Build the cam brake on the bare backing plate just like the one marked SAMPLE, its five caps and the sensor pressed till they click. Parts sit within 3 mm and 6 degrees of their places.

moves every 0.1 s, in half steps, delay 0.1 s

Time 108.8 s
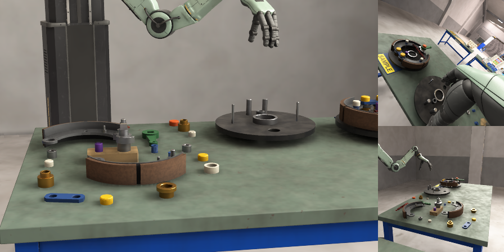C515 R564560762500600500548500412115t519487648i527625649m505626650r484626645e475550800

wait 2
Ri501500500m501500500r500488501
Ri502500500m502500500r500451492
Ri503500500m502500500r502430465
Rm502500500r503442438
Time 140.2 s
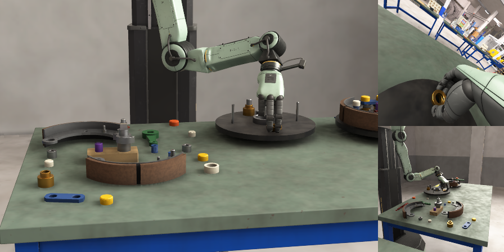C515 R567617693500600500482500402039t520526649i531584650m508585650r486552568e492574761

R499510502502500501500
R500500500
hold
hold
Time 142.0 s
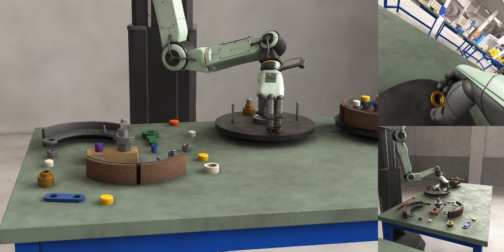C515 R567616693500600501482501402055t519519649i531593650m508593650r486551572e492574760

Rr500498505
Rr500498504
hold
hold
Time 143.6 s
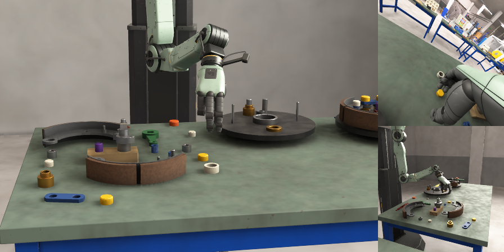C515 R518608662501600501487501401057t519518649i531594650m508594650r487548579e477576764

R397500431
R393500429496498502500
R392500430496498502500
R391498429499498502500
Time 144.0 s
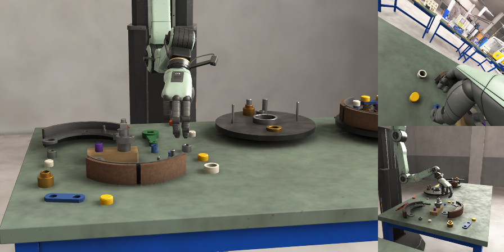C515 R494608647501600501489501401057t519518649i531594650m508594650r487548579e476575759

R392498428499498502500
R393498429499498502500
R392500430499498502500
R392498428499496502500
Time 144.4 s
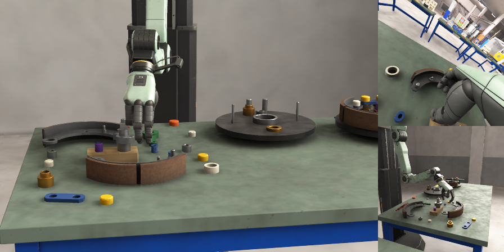C515 R470608632501600501491501400057t519518649i531594650m508594650r487548579e473573747

R392498428
R392498428497498500500
R393498429497498500500
R393498429499498502500
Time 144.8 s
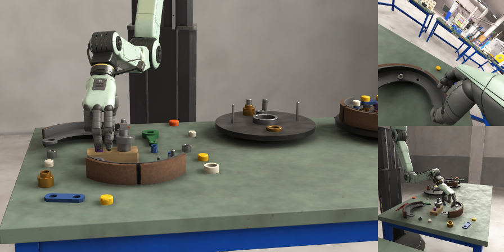C515 R445608617501600501494501400057t519518649i531594650m508594650r487548579e464568730

R398498432499498502500
R403498436496498502500
R415504443496498502500
R431514452499498502500
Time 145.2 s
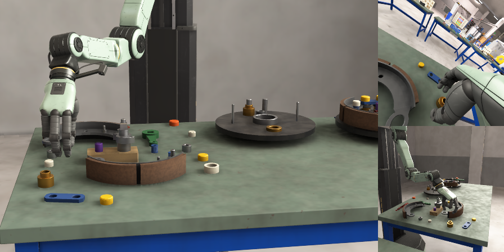C515 R422608603501600500496500400057t519518649i531594650m508594650r487548579e452557714

R446522462
R468530476
R490530490
R500518497
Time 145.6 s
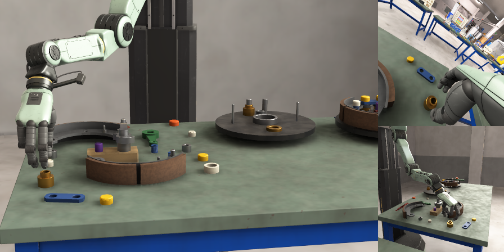C515 R412613596500600501497501400057t519518649i531594650m508594650r487548579e443546704

R503506500
hold
hold
hold
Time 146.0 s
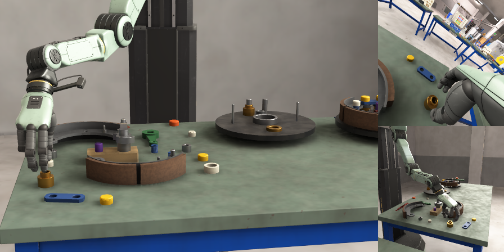C515 R412615596500600500497500400057t519518649i531594650m508594650r487548579e443546704

R502502501
R503514500500498500500
R504530498
R504536498
R503536500
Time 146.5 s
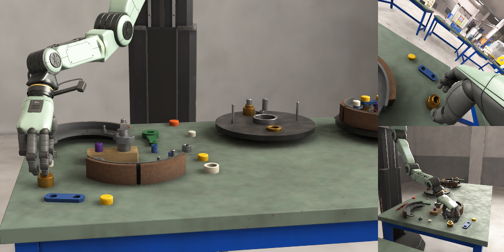C515 R413618596500600500498500400057t519518649i531594650m508594650r487548579e443545703

R500528500
R500520500
R500510500
hold
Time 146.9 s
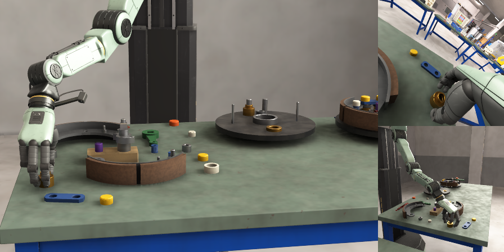C515 R413624596500600500498500400057t519518649i531594650m508594650r487548579e442543701

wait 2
Rt500502500i500497500m500498500
Rt500505500i500494500m500494500
Rt500505500
Rt500505500i500494500m500494500
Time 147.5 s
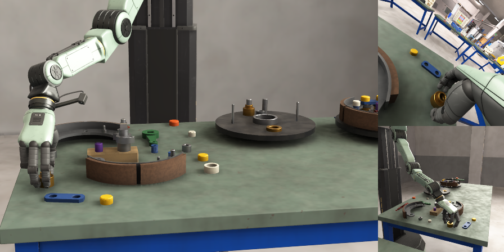C515 R413625596500600500498500400052t519520649i531591650m508592650r487548579e442543701

Rt500504500i500494500m500494500
Rt500504500i500494500m500494500
Rt500504500i500493500m500494500
Rt500505500i500493500m500494500
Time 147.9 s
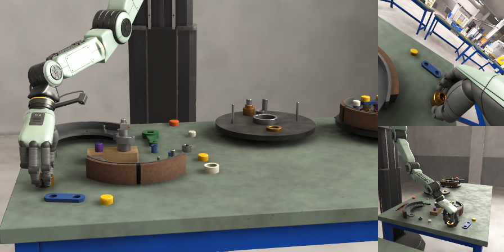C515 R413625596500600500498500400039t520526649i531583650m508584650r487548579e442543701

Rt500505500i500493500m500494500
Rt500505499i499497499m500498499
Rt501515497i498494498m500495497r500501497
Rt502523493i498490496m500491495r500500496
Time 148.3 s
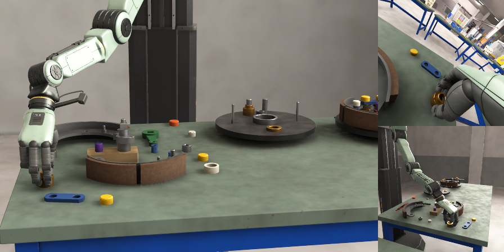C515 R413625595500600500498500400033t519527649i531579651m508580650r487548579e442543701

Rt502524493i498489496m500490495
R500494500t502524493i498487496m500488496r500500497
R500486500t502524494r500500497
R500472500r500500497
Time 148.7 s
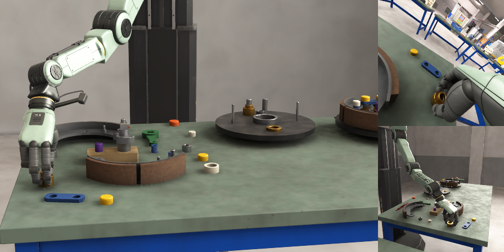C515 R413624596500600500498500400031t519529648i531579650m508580650r486549574e443544701

R504458501m499488496r500501497
R518442503r500501497
R534432508500498500500
R556438515500496500500r500501497
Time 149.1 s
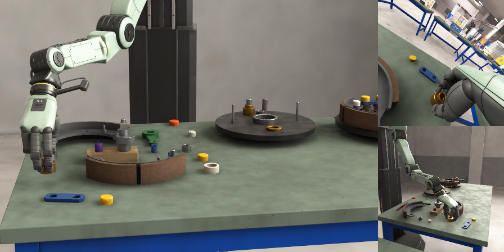C515 R415614596500600500498500400031t519529649i531579650m508579650r486550571e445547704

R590458521501494498500
R617476529501492498500
R627488531502492501500r500501499
R630494531503494500500
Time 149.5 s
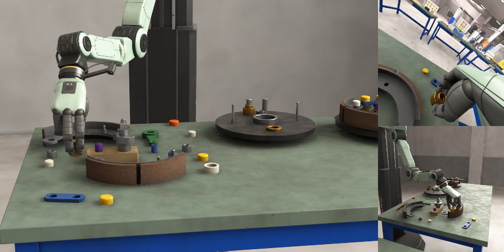C515 R436606601500600499502499400031t519529649i531579650m508579650r486550568e454556712

R630494531501492498500
R629494533501492498500
R627494534501492498500
R626494539501492498500
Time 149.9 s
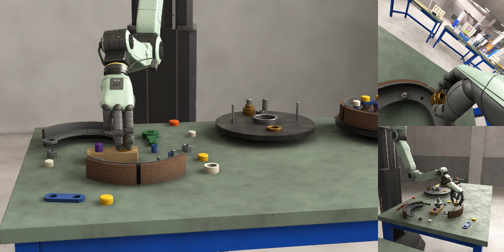C515 R464605608500600500507500400031t519529649i531579650m508579650r486551568e466563721

R623494546501492498500
R618492557501492498500
R612492568501492498500
R607494574500492500500
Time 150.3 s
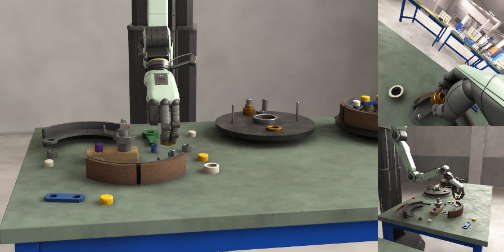C515 R491603618500600500513500401031t519529649i531579650m508579650r486551568e475568729

R605494577500492500500
R603492579501490498500
R603492579501490498500
R602494580501492498500
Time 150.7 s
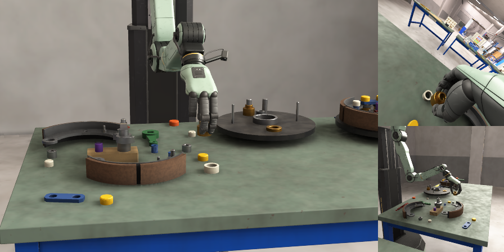C515 R515602635499600499519499402031t519529649i531579650m508579650r486551568e481572741

R599494585503492500500
R590492594503490500500
R581490602501490498500
R573492609501490498500
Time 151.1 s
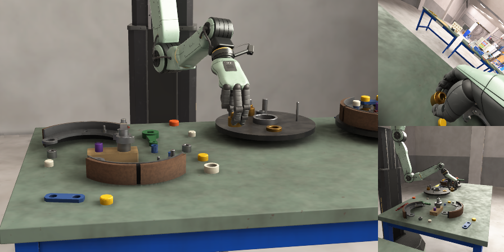C515 R536600655499600499526499403031t519529649i531579650m508579650r486551568e483574751

R566492611501490498500
R562492613503490500500
R561494615503490500500
R560494616503490500500
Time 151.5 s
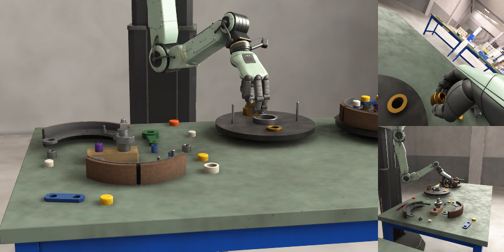C515 R551599679499600499532499405031t519529649i531579650m508579650r486551568e481575761

R550492619503490500500
R538490622503490500500
R524492624503490500500
R515492622503490500500
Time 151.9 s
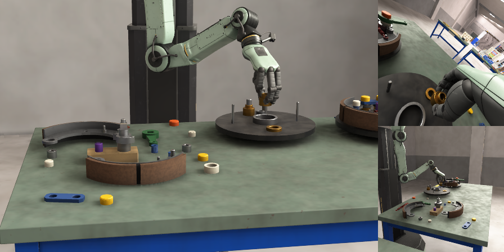C515 R562597706500600499539499408031t519529649i531579650m508579650r486551568e477576767

R510494618503488500500
R509494613503488500500
R508498604503490500500
R507504596504492501500
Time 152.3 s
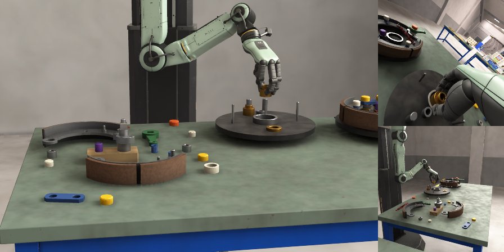C515 R564596732500600498546498411031t519529649i531579650m508579650r486551568e470576770

R505514566504494501500
R503522532
R502518511
hold
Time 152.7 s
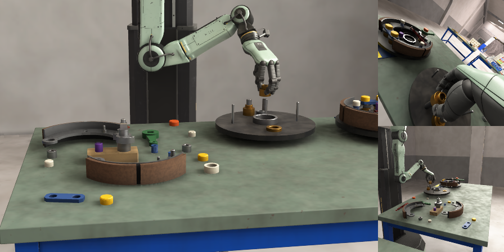C515 R565599744500600499549499413031t519529649i531579650m508579650r486551568e468576770

R500500500
hold
hold
R500500500
R502502501
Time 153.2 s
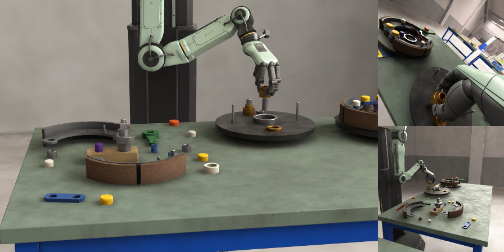C515 R565600744500600500549500413031t519529649i531579650m508579650r486551568e467576770

R502506501
R500508500
R500510500
R500510500
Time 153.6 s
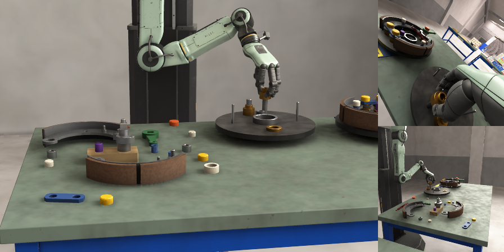C515 R566601744500600500549500413031t519529649i531579650m508579650r486551568e467576770

R498510499
R500510500
R500510500
R500510500
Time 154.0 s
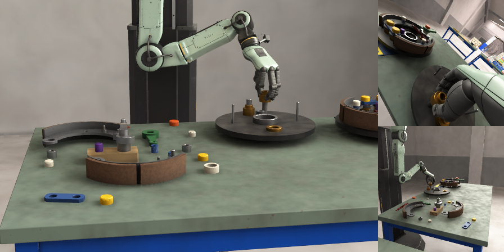C515 R566604744500600500549500413031t519529649i531579650m508579650r486551568e466576770

R500508500
R500508500
R500510500
R500510500
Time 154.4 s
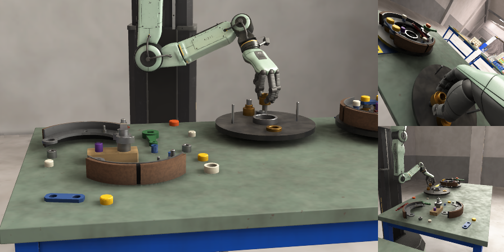C515 R566606744500600500549500413031t519529649i531579650m508579650r486551568e465576770

R499508502
R499510502
R500510500
R500510500
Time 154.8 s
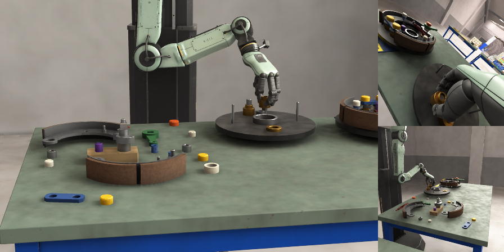C515 R566609744500600500549500413031t519529649i531579650m508579650r486551568e464576770

R500510500
R500510500
R500508500
R500508500
